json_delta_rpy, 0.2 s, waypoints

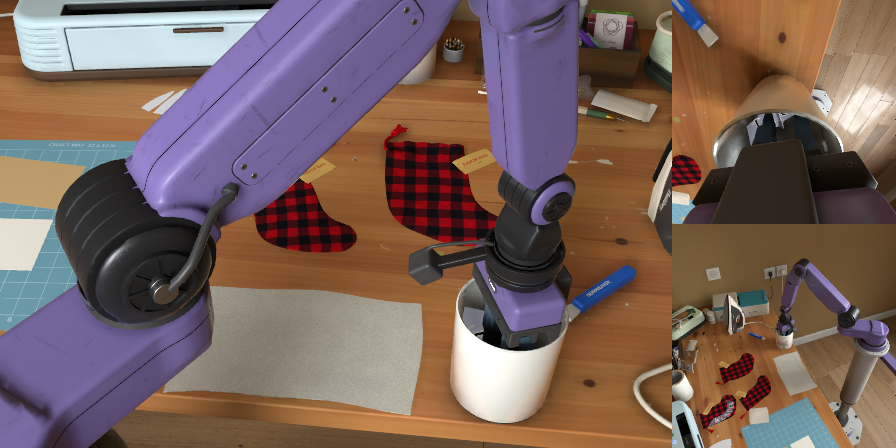R 304 -341 57, 0 0 -100, -94 -35 0, 28. Camera -253 -243 731, 73 9 -68, 11 -99 -1

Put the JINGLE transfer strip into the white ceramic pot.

{"arm": {"position": {"x": 0.0, "y": 0.0, "z": 22.0}, "rotation": {"roll": 0.1, "pitch": 0.3, "yaw": 0.3}}}
